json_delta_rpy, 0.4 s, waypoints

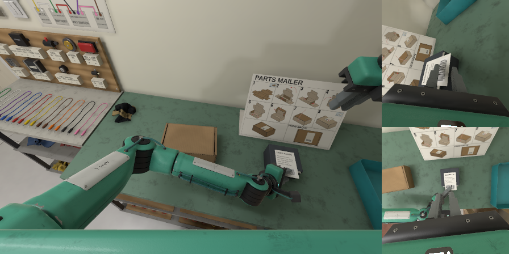R 422 -361 405, 26 -3 -96, -12 -99 0, 16. L 385 -361 82, 40 -82 -41, -57 12 -81, 27. Base. Head 0 50. Camera 131 -4 669, 64 0 -77, 0 -100 0

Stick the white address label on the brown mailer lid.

{"right": {"position": {"x": 0.7, "y": -0.2, "z": -0.1}, "rotation": {"roll": -0.1, "pitch": 0.0, "yaw": 0.6}, "grip": 0.16}, "left": {"position": {"x": -0.1, "y": 0.8, "z": 0.1}, "rotation": {"roll": 0.1, "pitch": 0.0, "yaw": -0.4}, "grip": 0.00}, "base": {"forward": 0.1, "left": -0.3, "turn_left": 0.0}}
